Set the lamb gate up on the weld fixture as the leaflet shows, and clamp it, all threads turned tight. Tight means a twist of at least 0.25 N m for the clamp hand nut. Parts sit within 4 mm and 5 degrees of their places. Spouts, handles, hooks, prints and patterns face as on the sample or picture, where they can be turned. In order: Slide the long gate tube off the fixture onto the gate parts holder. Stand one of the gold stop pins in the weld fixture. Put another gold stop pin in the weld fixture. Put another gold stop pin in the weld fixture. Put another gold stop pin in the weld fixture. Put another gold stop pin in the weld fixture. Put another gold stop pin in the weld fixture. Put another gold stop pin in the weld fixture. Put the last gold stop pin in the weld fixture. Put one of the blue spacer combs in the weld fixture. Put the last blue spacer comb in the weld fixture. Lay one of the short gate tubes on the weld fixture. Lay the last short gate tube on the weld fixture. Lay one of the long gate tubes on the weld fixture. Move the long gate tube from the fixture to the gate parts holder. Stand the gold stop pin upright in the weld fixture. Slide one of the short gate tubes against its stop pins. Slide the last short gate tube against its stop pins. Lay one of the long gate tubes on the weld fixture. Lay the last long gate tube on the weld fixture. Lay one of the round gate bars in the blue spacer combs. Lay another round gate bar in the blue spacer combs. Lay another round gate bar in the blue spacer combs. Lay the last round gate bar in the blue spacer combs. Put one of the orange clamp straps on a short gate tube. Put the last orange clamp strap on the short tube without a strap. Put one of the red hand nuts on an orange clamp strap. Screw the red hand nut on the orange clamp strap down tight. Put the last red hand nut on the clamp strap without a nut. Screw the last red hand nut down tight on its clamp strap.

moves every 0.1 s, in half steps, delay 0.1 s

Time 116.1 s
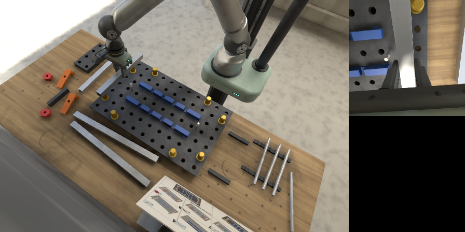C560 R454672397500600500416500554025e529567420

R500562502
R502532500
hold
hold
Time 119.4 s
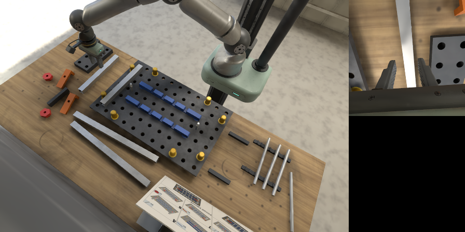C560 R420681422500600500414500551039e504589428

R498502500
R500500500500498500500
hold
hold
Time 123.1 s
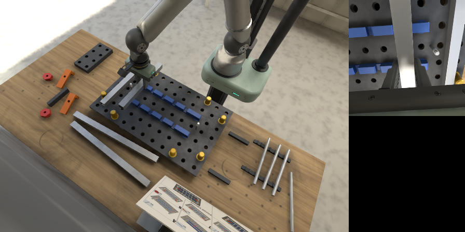C560 R483666380500600500415500553025e548557418

R587498442
R585498442
R585496444
R587498444
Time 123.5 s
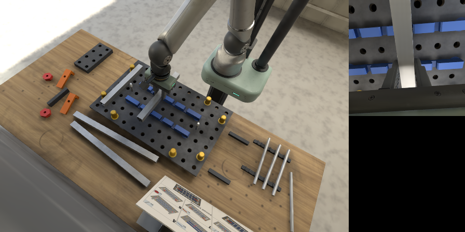C560 R502666367500600500415500552025e556554416

R587498442500502500500
R587498442
R587498442
R587498444
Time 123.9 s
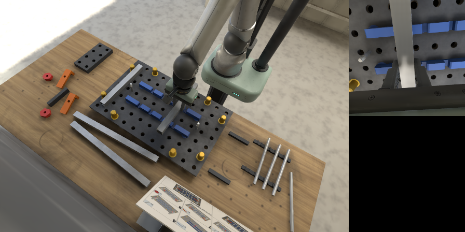C560 R521666354500600500415500553025e563553414

R587498442
R587502442
R583508445498502500500
R566528456
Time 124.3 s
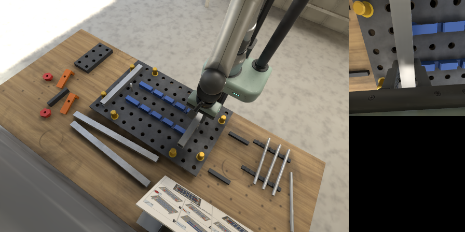C560 R540667342500600500416500554025e566554410

R548548470
R524558483e477518458
R507554496
R498532501
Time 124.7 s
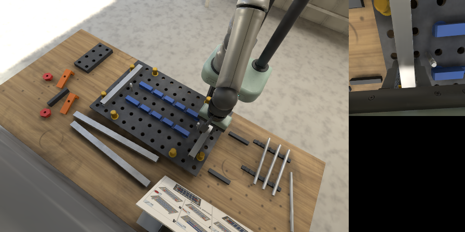C560 R547679338500600500416500554025e562557401

R500508500
hold
hold
R502508500500500498500
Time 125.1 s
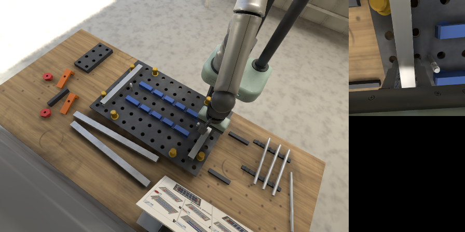C560 R547681337500600500416500554025e562558400

R506518501501500496500
R504522501
R502518500
R502512499
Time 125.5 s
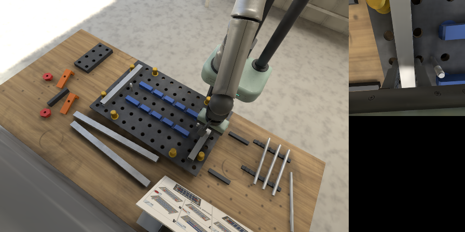C560 R548685338502600500416501554025e560560397

R505508497
hold
hold
hold
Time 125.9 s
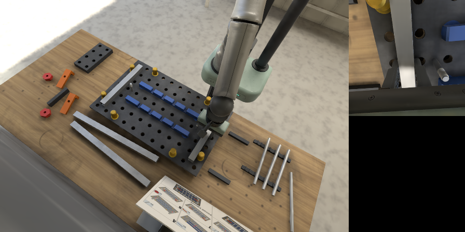C560 R548686337501600500416501554025e560560397

R502504500500498498510
hold
hold
hold
R500484500
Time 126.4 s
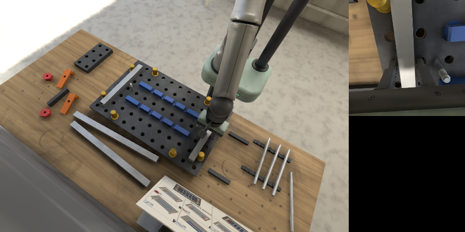C560 R548687337502600500415502553035e560560396

R498456500
R498434501
R498422501500502500500
R484430500500510500500
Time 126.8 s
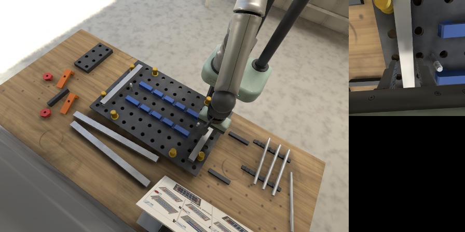C560 R548676337502600500416502554035e564556404

R461452499500520500500
R439476498502528500497
R424492499502534500500
R418502499500536500500
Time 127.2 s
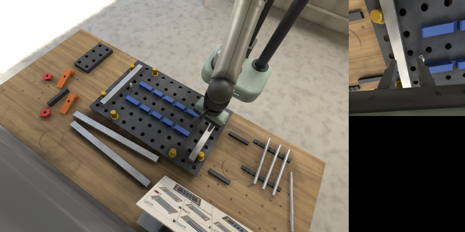C560 R538667337502600500426501567032e562556406

R416506499500536500500
R414506499500536500500
R414506499501536502500
R416506501501536502500
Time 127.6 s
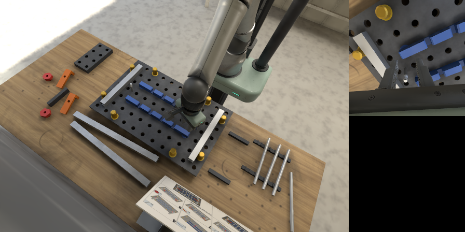C560 R519668337502600500447501585032e555559402

R416504499500536500500
R414504499500536500500
R416506499500536502500
R418506499500536502500
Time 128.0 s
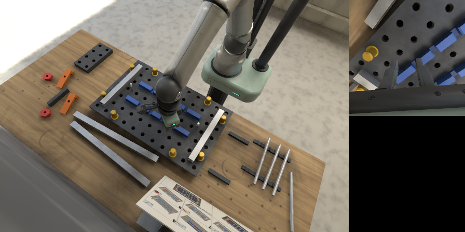C560 R501669337501600500473500596032e547564397

R416504499500536500500
R414506499500536500500
R416506499500534502500
R418504499500534502500
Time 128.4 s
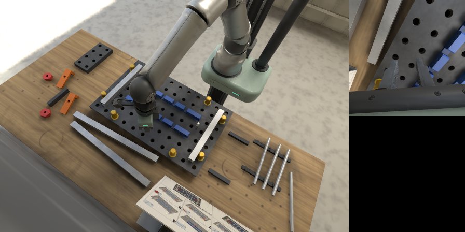C560 R482670337501600500501500600032e538571392

R416504499500536500500
R414506499502536500500
R416506499501536502500
R424512499500534502500
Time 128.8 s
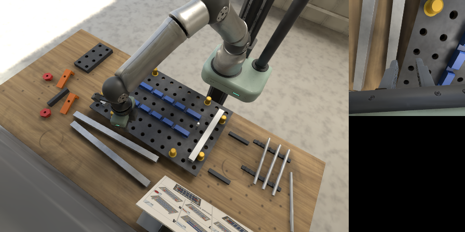C560 R463671337501600501528499596032e528582387

R434522501500530502500
R453534499500522502500
R478546499
R494540499500502500500
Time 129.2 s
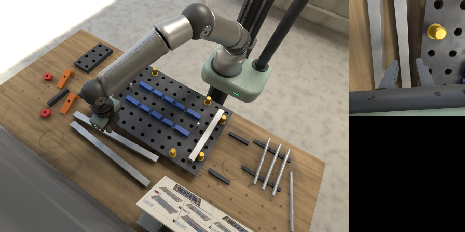C560 R450677336500600501546499589032e521591384

R500520500
hold
hold
hold
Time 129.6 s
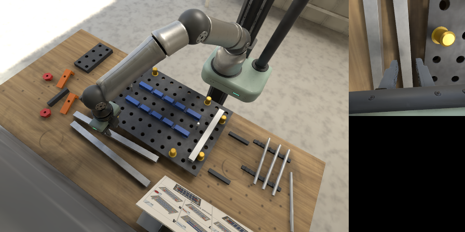C560 R450681337500600501546499589032e521592384

R501522496498502500500
R502544492498502501500
R499552494
R500546498
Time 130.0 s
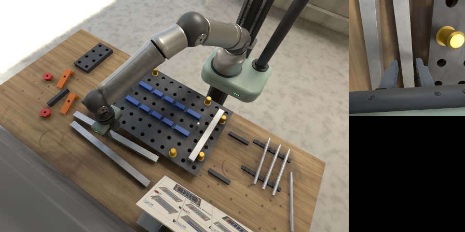C560 R450689335500600500547500588032e520595382

R500544500498500500500
R500536500
R500520500
hold
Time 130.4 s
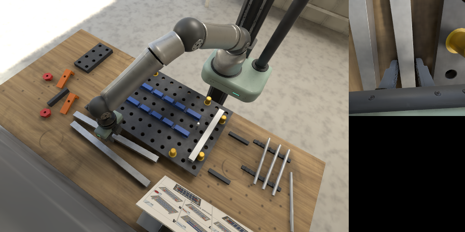C560 R450696335500600499547501588032e518598381

hold
R500498500500500500468
hold
hold
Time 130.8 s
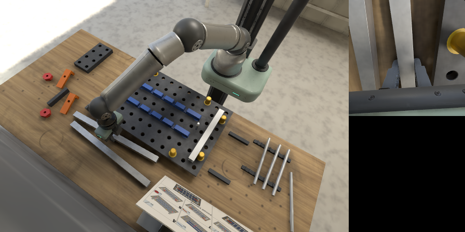C560 R450696335500600499547501588025e518598381

hold
R500496500
R500472500
R502442500
R510418502500502500500
R521408505500504500500
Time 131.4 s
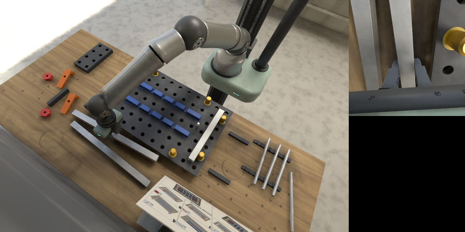C560 R451688336500600499548501588025e521593383

R543418508500504500500e540436524
R567436513500504500500e551430526
R585458516500504500500e560432524
R594474518500504500500e564436525
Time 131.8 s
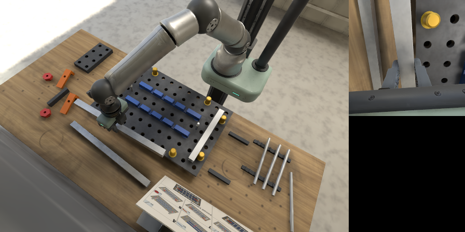C560 R462673338500600499551501586025e532578388

R596492518502504499500e559446522
R586508518
R561526512500502498500
R533534508
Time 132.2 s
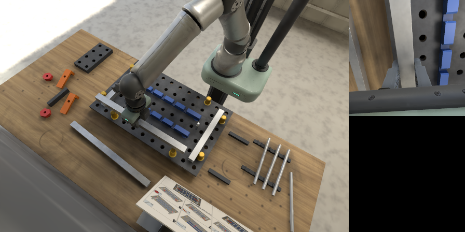C560 R482673341500600500553500585025e542569392

R514522501500502500500
R504506501
hold
hold
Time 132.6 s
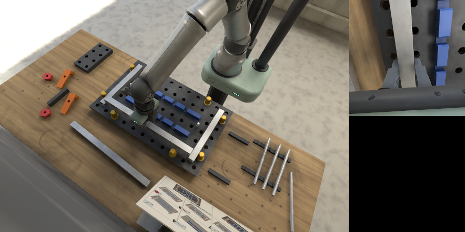C560 R485678342500600500554500584025e543569391

R499502498499500496500
R499506496499500494500
R497510497499500496500
R500508500499500498500
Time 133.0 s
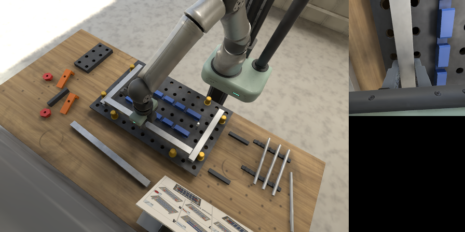C560 R484679341503600499554499584025e540571391

R498504501
R496504501
R498508501
R500514500501500502500
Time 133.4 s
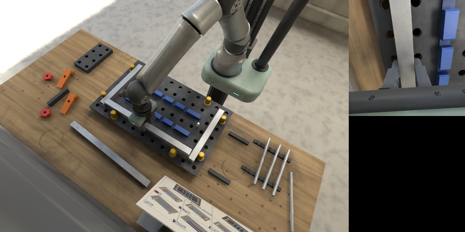C560 R484681341503600499554499584025e539572390

R500520500
R500520500501500502500
R499512498501500502500
R497506495
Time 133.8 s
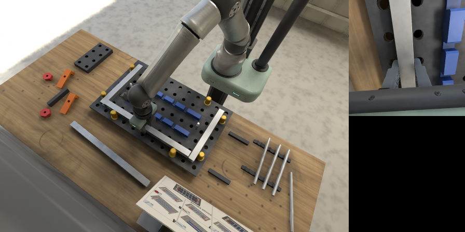C560 R484686341501600500554499584025e539574388

hold
hold
R500504500500500500510
R500504500500500500507
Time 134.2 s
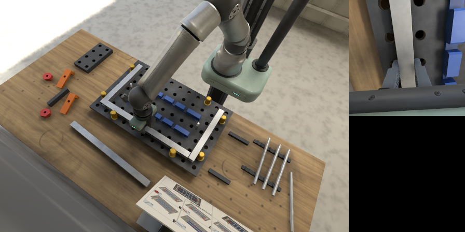C560 R483686341501600500554499584027e539574387

R499498498
R500474498
R497450497
R478446489499500498500
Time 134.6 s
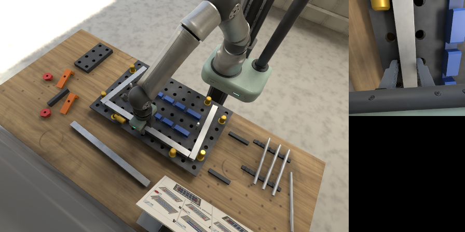C560 R483683341501600501554499584032e540572389

R454454475495502495507
R433478462494504492500
R417494452494504492500
R409502448494504492500
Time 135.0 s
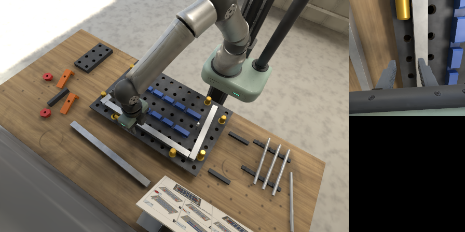C560 R472675334505600497555500583039e531580386

R409502450494504492500
R420504455494502492500
R428506457493502494500
R441512464495502495500
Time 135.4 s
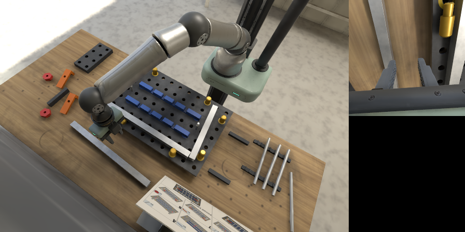C560 R453676324512599493557499582039e516602381

R457528474495502495500
R475532482497502497500
R490516491
hold
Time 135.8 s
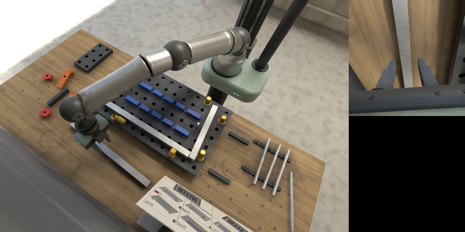C560 R445681319515598490558499581039e509620379

hold
R507478504
R518458510501500502500
R536454521503498507500
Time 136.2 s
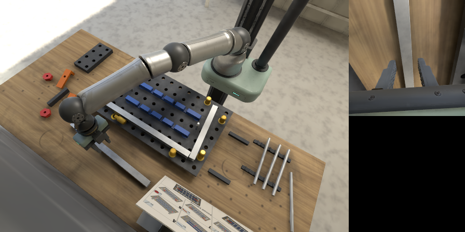C560 R446678319514598490558500581039e511613380

R552468531503498507500
R567474540504498507500
R577480547506498508500
R584484546506496508500
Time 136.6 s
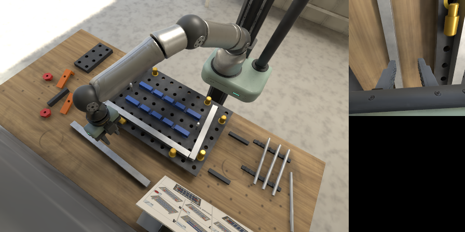C560 R458671326509599493557501582039e525587384

R585484549506496508500
R581488548507498506500
R576492544507498506500
R558508534505498505500
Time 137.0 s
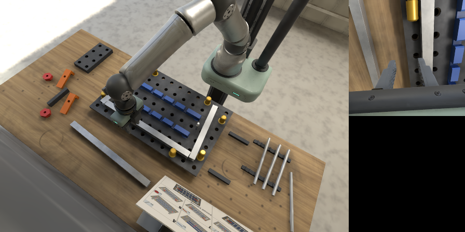C560 R477668337503600497555501583039e541570391

R536524521505498505500
R516524510
R505512503
hold
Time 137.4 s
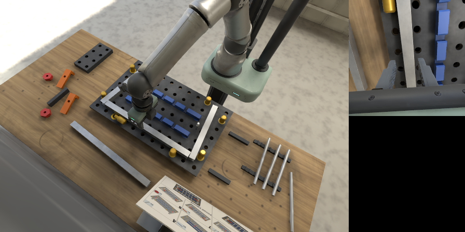C560 R484671341500600499554501584039e544568392

hold
R500504500
R500522502
R500542502500498500500
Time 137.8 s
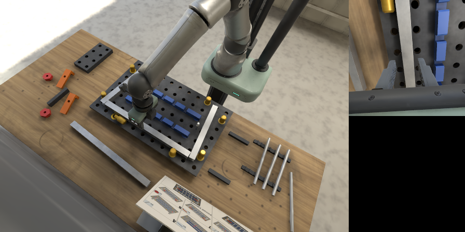C560 R484672341500600499554501584039e544569391

R500550502
R500548500
R500544500
R500536500
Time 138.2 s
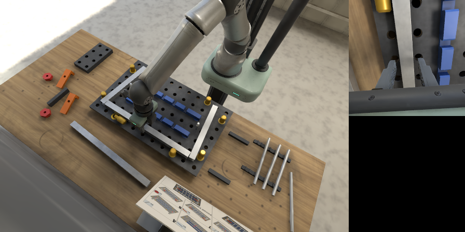C560 R484683341500600500553500584039e541572388

R500520500
hold
hold
R500500500500500500461
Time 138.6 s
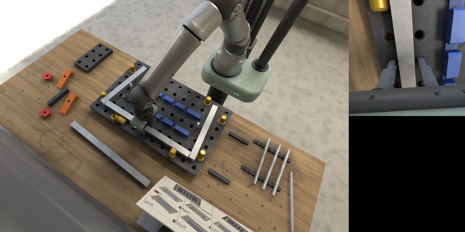C560 R484687341500600500554501584039e540573387

R500500500
hold
hold
R500496500
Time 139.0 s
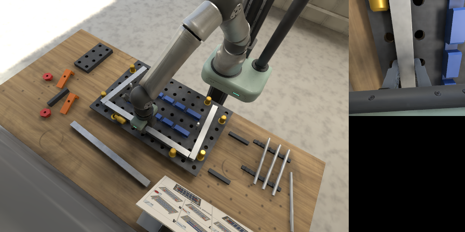C560 R484687341500600500554500584025e540573387

R500486500
R500472500
R500464500
R500458500e506486518
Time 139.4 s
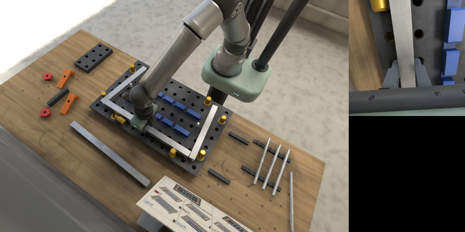C560 R484683341500600500554501584025e541572389

R500448500
R496438501
R487444495
R470458489
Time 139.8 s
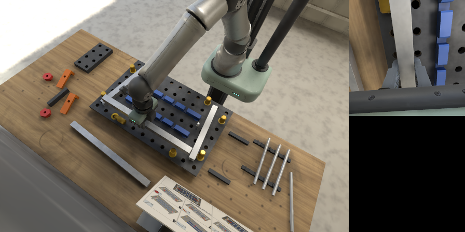C560 R483672341500600499554501584025e543569393

R445488481
R422514474
R413534469
R415542470
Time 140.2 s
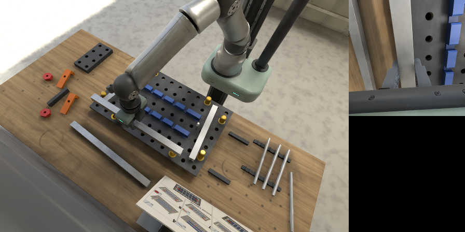C560 R469671336500600500554500584025e533579387

R432560474
R451576480
R476574490500500500500
R492562498
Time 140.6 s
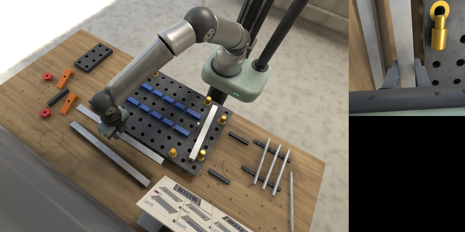C560 R456686331500600500554500584025e522594381

R500540500
R502522500
R502512500
R500510500
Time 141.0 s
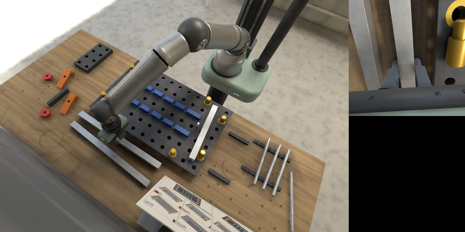C560 R456695331500600500554500584025e521597379

R500506500
hold
hold
hold
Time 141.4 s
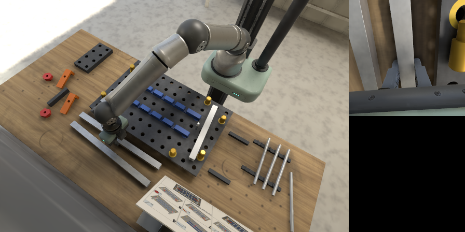C560 R455696331500600500554500584025e521597379

R500500500500500500510
R500500500500500500507
hold
hold
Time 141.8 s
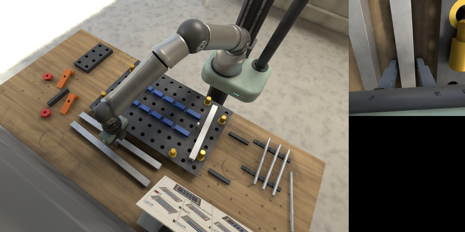C560 R455696331500600500554500584032e521597379

R502488500
R500462500
R500450502503500505500
R499454504507500512500
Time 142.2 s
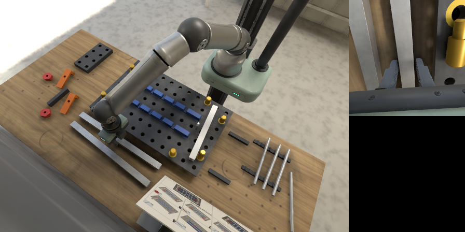C560 R455691331500600500554500584032e523594380

R501460506514502520506
R504458511518502527500
R507458516520500529500
R512460521520500529500
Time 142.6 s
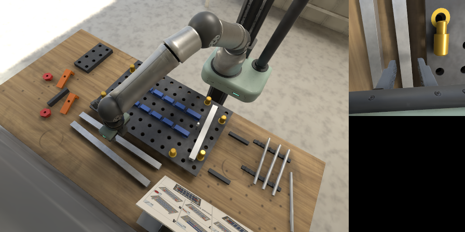C560 R456682333483598511554500584038e534587376

R517466524520502529500
R524474528519502531500
R528482531519500531500
R529488533520500529500
